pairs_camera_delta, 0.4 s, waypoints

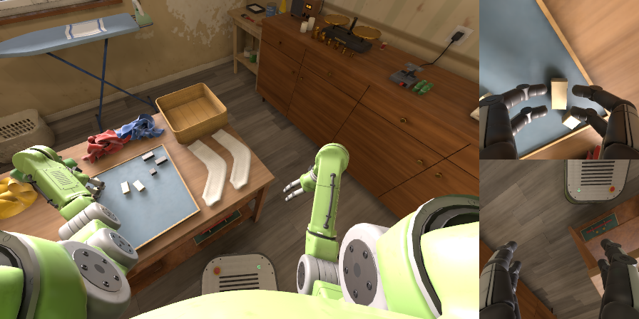R 260 136 713, 0 55 84, -100 6 -4, 126, tips 18 -74 147, 18 74 147, -18 74 147, -18 -74 147. L -622 141 760, 0 55 84, -100 -4 2, 34, tips 18 25 130, 18 -25 131, -18 -25 131, -18 25 131. Base. Camera 742, 0 -55 -84

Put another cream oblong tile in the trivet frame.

R: position x=+0 y=+0 z=+0 rotation rx=+0.1 ry=+0.0 rz=+0.0 | L: position x=+0 y=+7 z=+10 rotation rx=+0.0 ry=-0.2 rz=-0.4 grip=-11 thumb thumb_x=+0 thumb_y=-6 thumb_z=+0 index index_x=+0 index_y=+6 index_z=+0 middle middle_x=+0 middle_y=+6 middle_z=+0 ring ring_x=+0 ring_y=-6 ring_z=+0 | base forward=+0 left=+0 turn_left=+0.0
